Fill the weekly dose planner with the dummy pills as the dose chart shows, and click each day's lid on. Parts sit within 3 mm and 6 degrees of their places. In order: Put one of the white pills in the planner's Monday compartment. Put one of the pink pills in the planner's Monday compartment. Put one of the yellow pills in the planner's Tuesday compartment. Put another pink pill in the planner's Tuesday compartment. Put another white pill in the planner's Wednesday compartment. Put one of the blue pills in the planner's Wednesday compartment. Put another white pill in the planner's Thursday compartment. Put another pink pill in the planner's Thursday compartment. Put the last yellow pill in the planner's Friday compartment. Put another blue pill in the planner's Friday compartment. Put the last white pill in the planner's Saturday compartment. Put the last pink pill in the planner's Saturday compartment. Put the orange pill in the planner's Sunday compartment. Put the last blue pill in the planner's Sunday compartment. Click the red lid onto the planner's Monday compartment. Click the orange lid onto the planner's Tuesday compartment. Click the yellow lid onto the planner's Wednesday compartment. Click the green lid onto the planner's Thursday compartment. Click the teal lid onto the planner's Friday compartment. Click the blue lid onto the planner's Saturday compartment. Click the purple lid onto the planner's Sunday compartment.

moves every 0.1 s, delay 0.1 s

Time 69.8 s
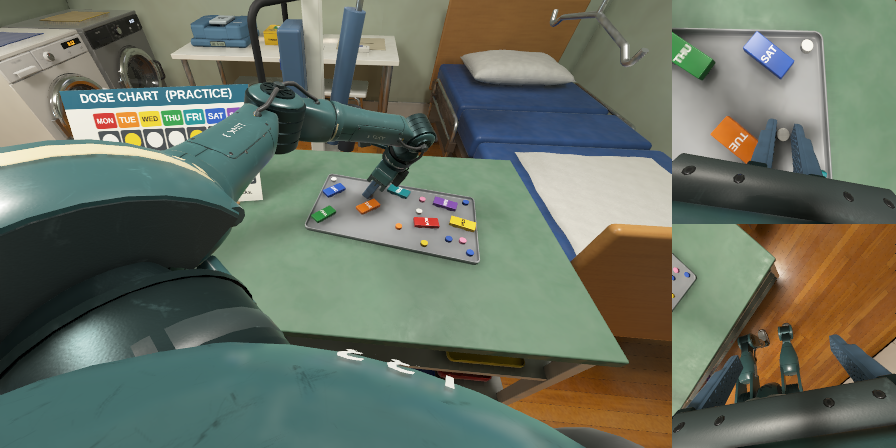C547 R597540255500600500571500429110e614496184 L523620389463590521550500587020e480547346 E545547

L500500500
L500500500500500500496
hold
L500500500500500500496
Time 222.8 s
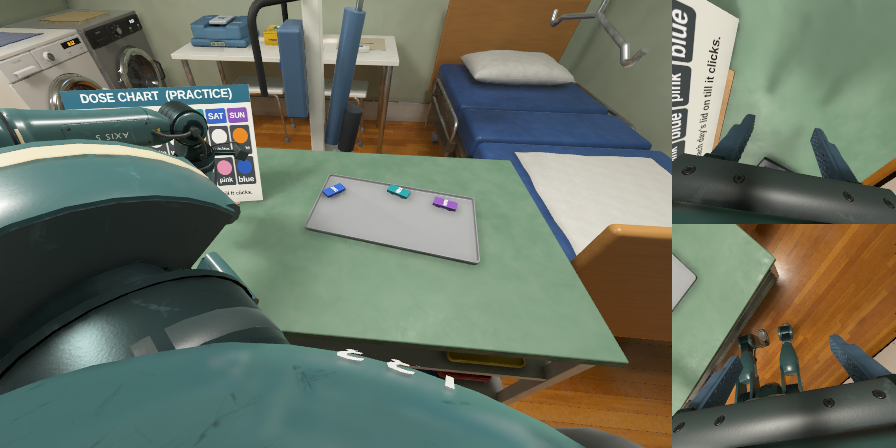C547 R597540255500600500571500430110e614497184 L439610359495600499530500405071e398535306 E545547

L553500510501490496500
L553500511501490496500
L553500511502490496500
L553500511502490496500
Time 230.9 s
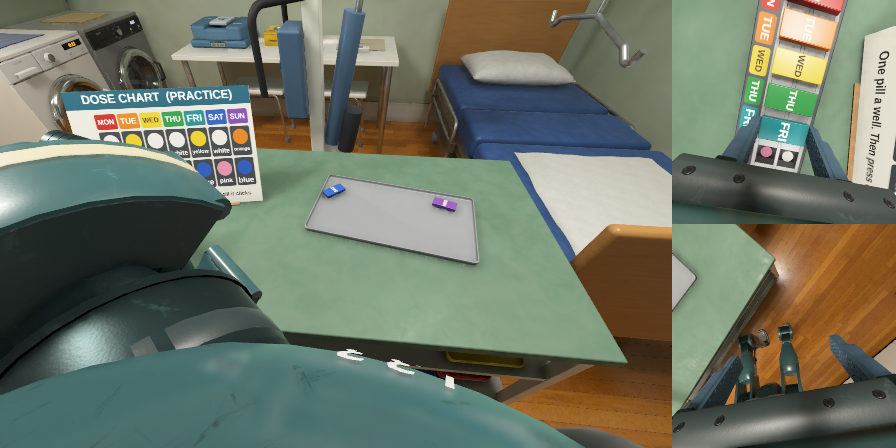C547 R597541255500600500571500429110e614497184 L380616348479598503513500599057e389537277 E545547

L500502500
L500499500
L500498500
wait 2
L500498500499500500511
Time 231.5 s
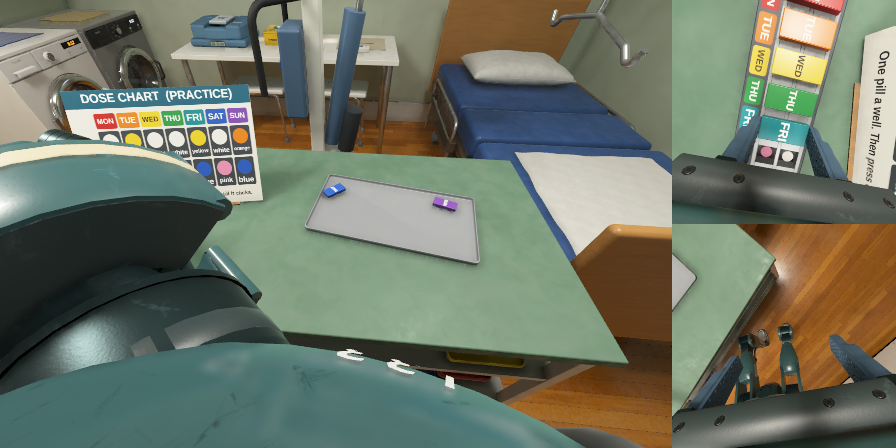C547 R597540255500600500571500429110e615497184 L380616348479598502513500599057e389536276 E545547

hold
hold
hold
L500496499e499501497
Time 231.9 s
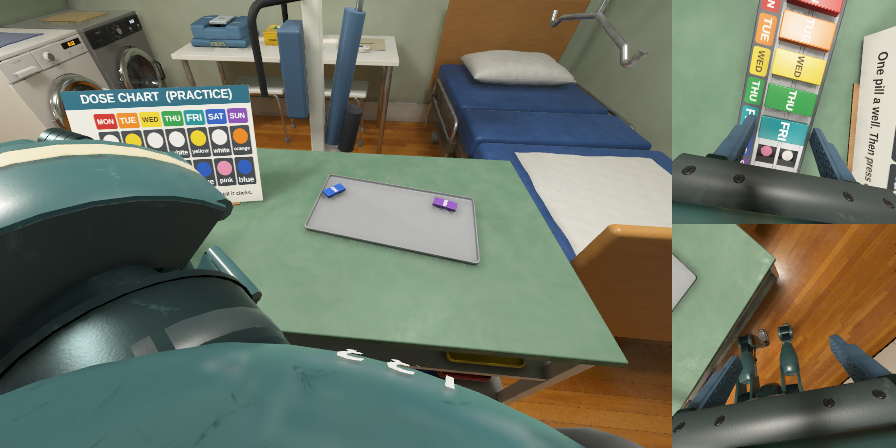C547 R597540255500600500571500429110e615497184 L380615348479598502513501599068e389536277 E545547

L500486499e499500495
L507484500500501499500
L520492501500504498503
L533499502500506497500
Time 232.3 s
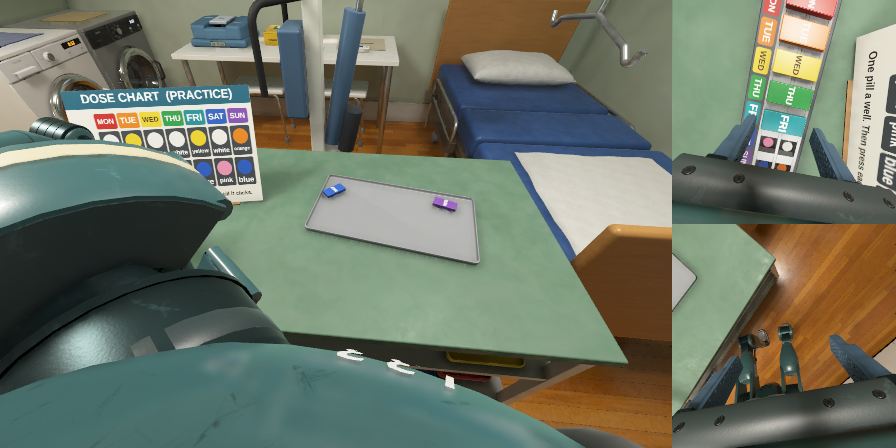C547 R597540255500600500571500429110e615497184 L384610348481598502515501599069e389536275 E545547

L545500504499508496500
L552500505499509495500e501503513
L555501506499510495500e502505517
L555501507498510495500e503505522
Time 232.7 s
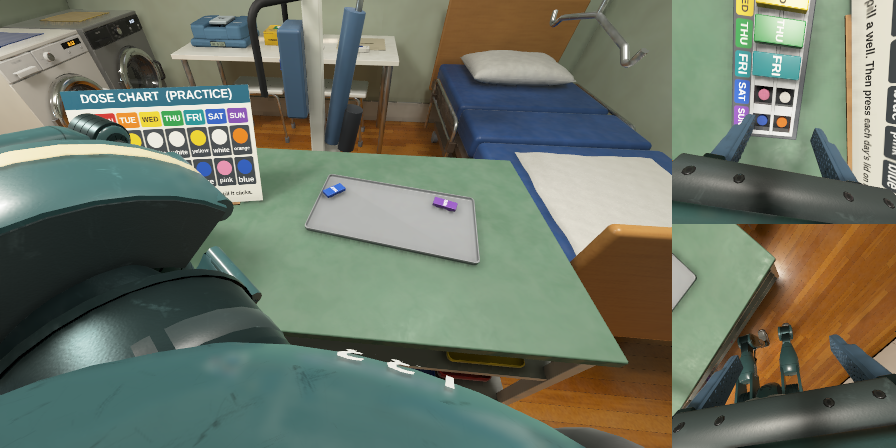C547 R597540255500600500571500429110e614497184 L405610350487599504528500596071e389536280 E545547

L556500508498510495500e504504525
L556500510498510495500e506505529
L555500510498510494500
L554500511497510495500
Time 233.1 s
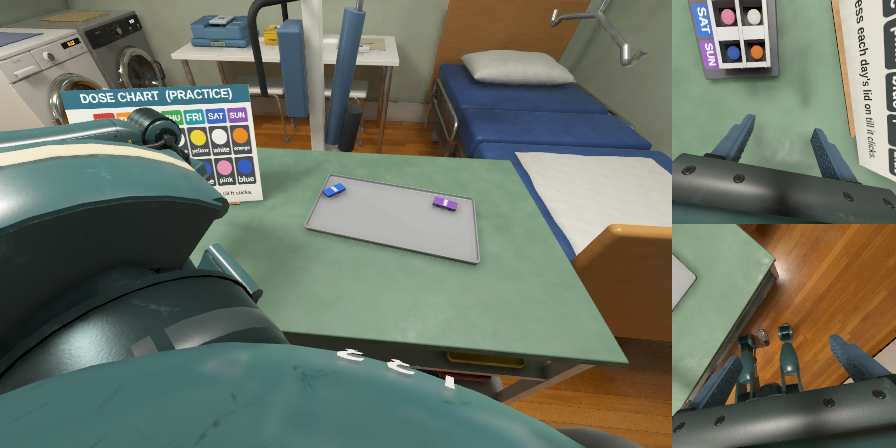C547 R597540255500600500571500429110e614497184 L430610355495600502543500590071e392538293 E545547

L554500512497511495500
L554500514498511495500
L554500515498510495500
L553500517497510495500
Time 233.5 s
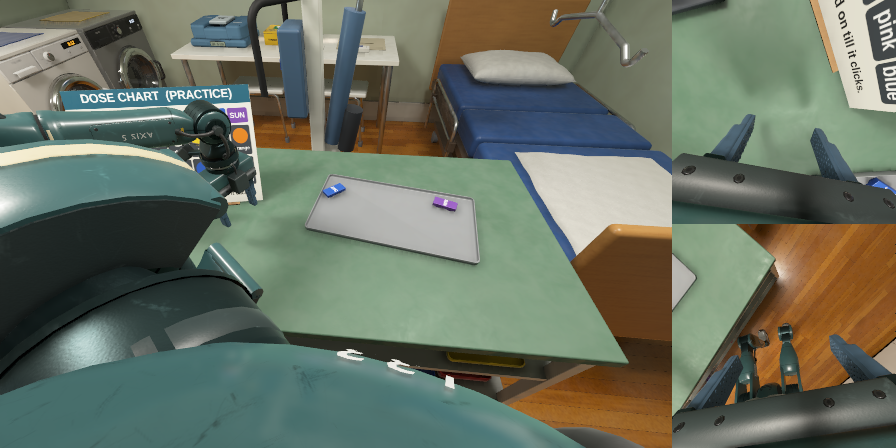C547 R597540255500600500571500429110e615497184 L453610361502600498557500582071e400538311 E545547

L553500518497510496500
L552500520497510496500
L550500523497510496500
L548500527497510496500
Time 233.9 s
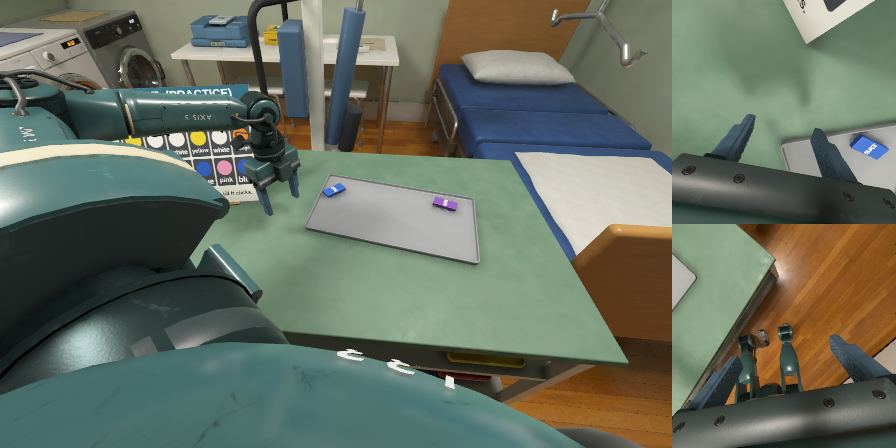C547 R597540255500600500571500429110e614497184 L476610370507599492569501573071e415537329 E545547

Re500500499 L547500530497510496500e546498533
L544500531497510496500e548498529
L540499532497509497500e549499524
L532502527497507498500
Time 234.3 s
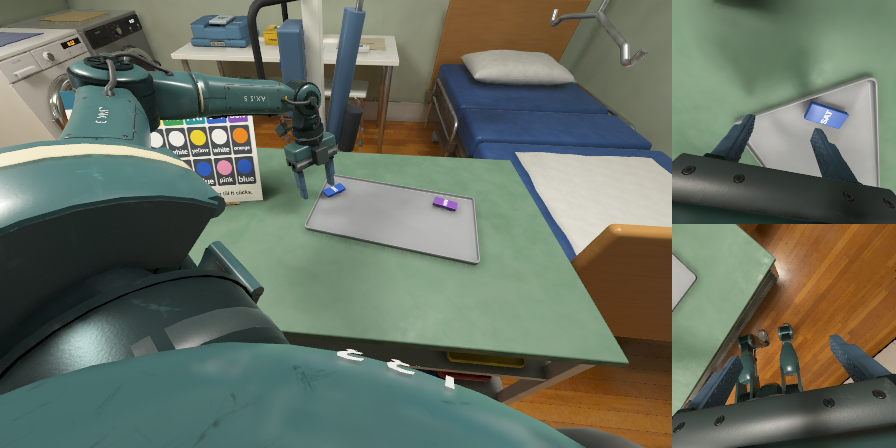C547 R597540255500600500571500429110e614497184 L495610383511598485579501562071e437537342 E545547

L523506521499505498500
L513507513500503498500
L505503506500501499500
hold
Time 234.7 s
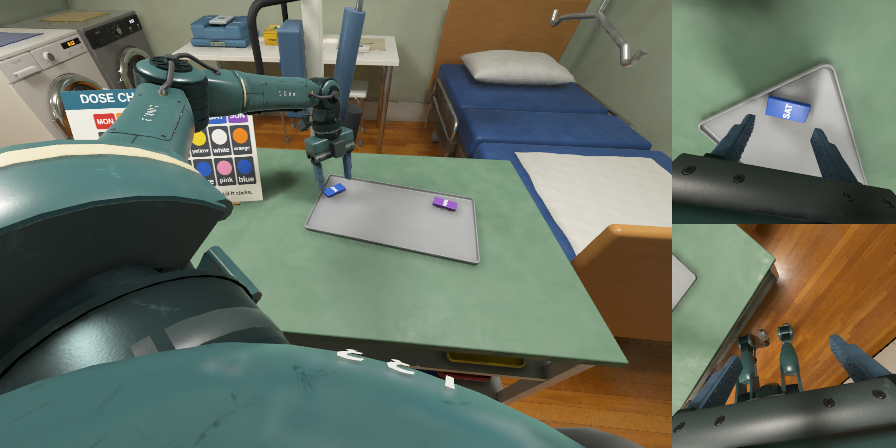C547 R597540255500600500571500429110e614497184 L502612390512598483582500558071e447539345 E545547

hold
L498507502
L497514504
L497516503
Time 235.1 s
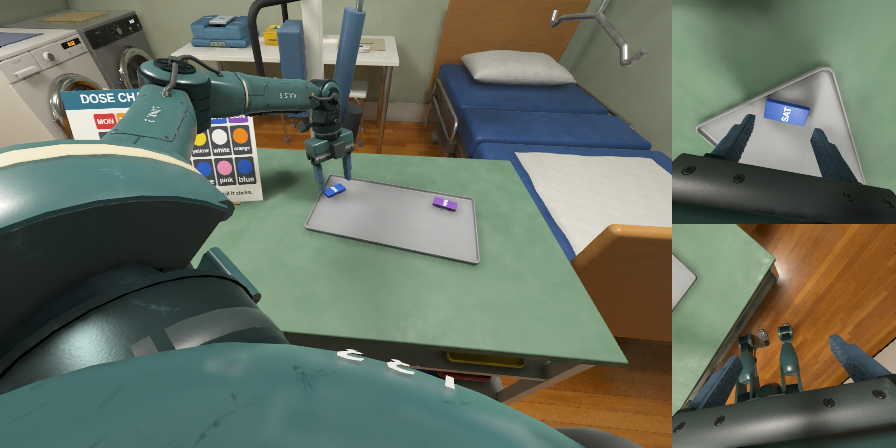C547 R597540255500600500571500429110e614497184 L501615391512598483582500558071e448540346 E545547

L498513501500500500490
L500508500
L500505500500500500460
L500502500500500500460
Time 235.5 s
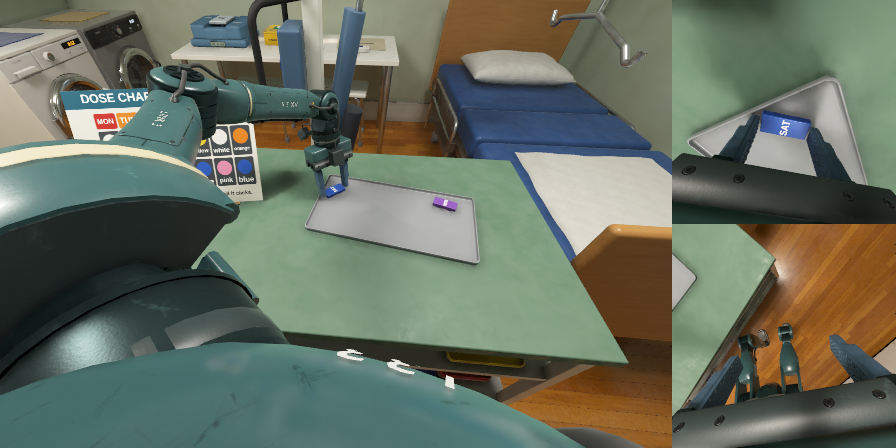C547 R597540255500600500571500429110e614497184 L501619391512598483582500558058e449542346 E545547

L500501500500500500490
L500501500500500500490
L500500500500500500490
L500490500
L499479499500501500500
L492473492500506500500
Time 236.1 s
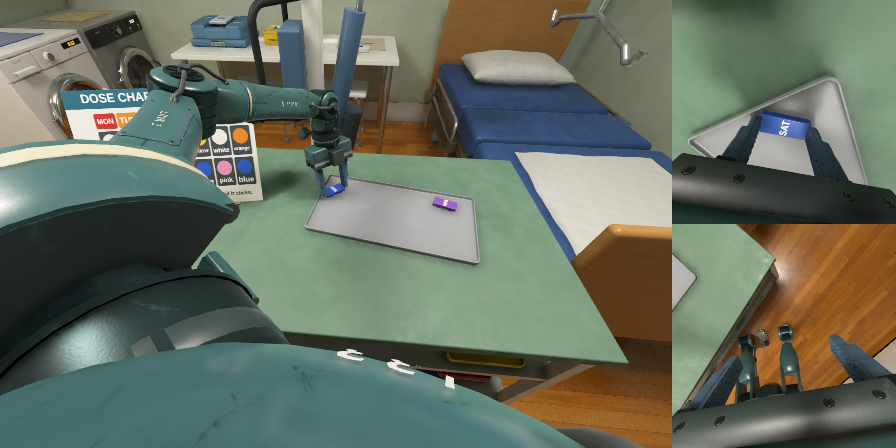C547 R597540255500600500571500429110e614497184 L501616391512598483582500557057e447540345 E545547

L482475483500512500500
L473485474500519500500
L466495469500524500500
L461499468500526500500
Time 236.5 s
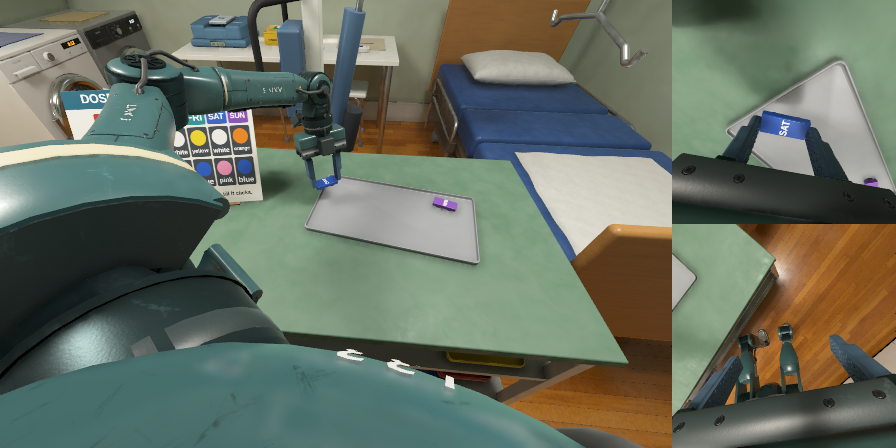C547 R597540255500600500571500429110e614497184 L492608382508598481592499538057e433537341 E545547

L458500470500528501500
L456500472499529501500
L455500474499529500500
L453500477500528500500
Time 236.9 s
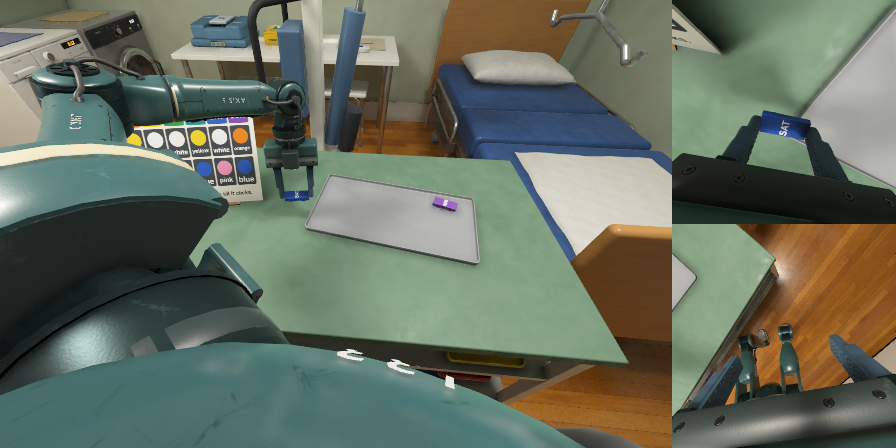C547 R597540255500600500571500429110e614497184 L474608369500598480600500497057e418537331 E545547

L452500480500528501500
L452500482500529501500e472504469
L451500483500529501500e473505466
L450500484500529500500e474505464
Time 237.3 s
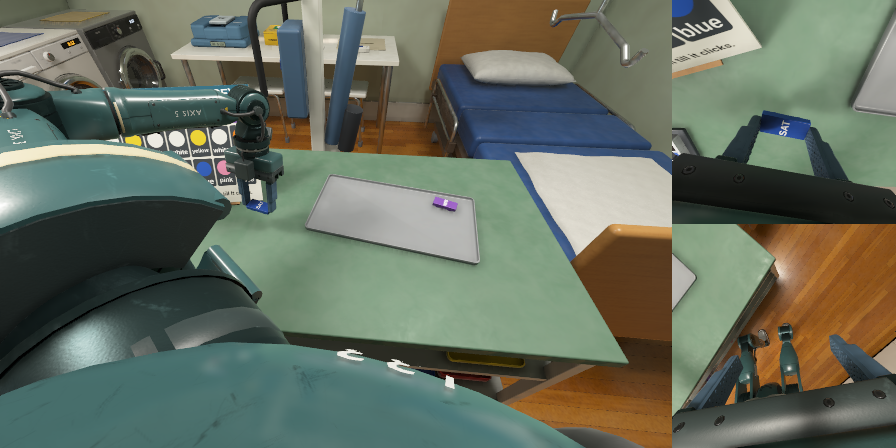C547 R597540255500600500571500429110e614496184 L453607360491598482589500455057e404538317 E545547

L451500485500529500500
L450501486500529501500
L449500488500529501500
L449500489500529501500e484497461
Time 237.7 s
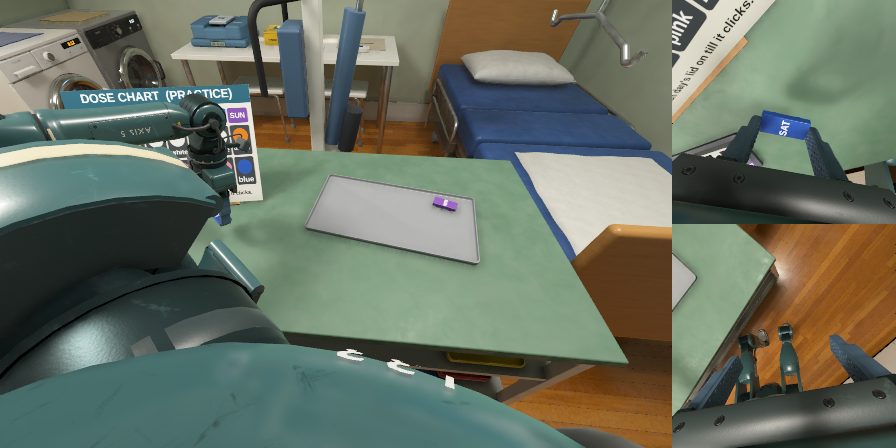C547 R597540255500600500571500429110e614497184 L431608354484598488562500421057e395538300 E545547

L449500490500529501500e487499461
L449500491500529500500
L449500492500528500500
L452500494500527501500
